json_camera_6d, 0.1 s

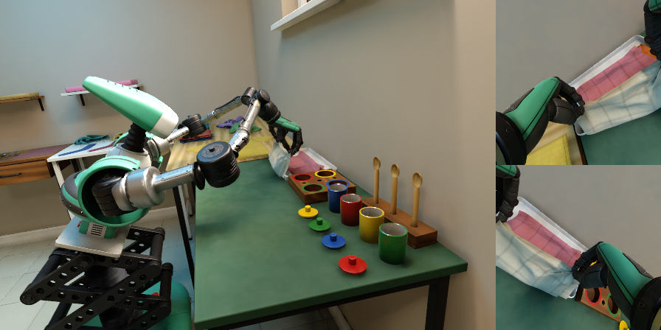R 156 -54 1078, 11 94 32, 98 -15 13, 0, tips 16 45 122, 22 54 125, 4 54 124, -13 50 122, -28 52 110. L 132 -109 1252, 11 94 32, -98 16 -11, 0, tips 16 -43 123, 22 -55 125, 4 -53 124, -13 -51 122, -28 -52 109. Base. Camera 1189, -11 -94 -31
{"right": {"position": [0.156, -0.054, 1.078], "rotation": [-0.167, -0.298, 0.940, 0.980, -0.155, 0.125], "gripper": 0.000, "thumb": [0.016, 0.045, 0.122], "index": [0.022, 0.054, 0.125], "middle": [0.004, 0.054, 0.124], "ring": [-0.013, 0.050, 0.122], "little": [-0.028, 0.052, 0.110]}, "left": {"position": [0.132, -0.109, 1.252], "rotation": [0.157, 0.298, -0.942, -0.981, 0.157, -0.114], "gripper": 0.000, "thumb": [0.016, -0.043, 0.123], "index": [0.022, -0.055, 0.125], "middle": [0.004, -0.053, 0.124], "ring": [-0.013, -0.051, 0.122], "little": [-0.028, -0.052, 0.109]}, "base": [0.000, 0.000, 0.000]}

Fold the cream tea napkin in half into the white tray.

{"right": {"position": [0.173, -0.048, 1.083], "rotation": [-0.167, -0.299, 0.940, 0.980, -0.159, 0.124], "gripper": 0.000, "thumb": [0.017, 0.056, 0.118], "index": [0.021, 0.045, 0.122], "middle": [0.004, 0.050, 0.123], "ring": [-0.013, 0.050, 0.122], "little": [-0.028, 0.052, 0.110]}, "left": {"position": [0.150, -0.102, 1.257], "rotation": [0.158, 0.298, -0.941, -0.980, 0.161, -0.114], "gripper": 0.000, "thumb": [0.017, -0.056, 0.117], "index": [0.020, -0.045, 0.121], "middle": [0.004, -0.051, 0.123], "ring": [-0.013, -0.051, 0.122], "little": [-0.028, -0.053, 0.109]}, "base": [0.000, 0.000, 0.000]}
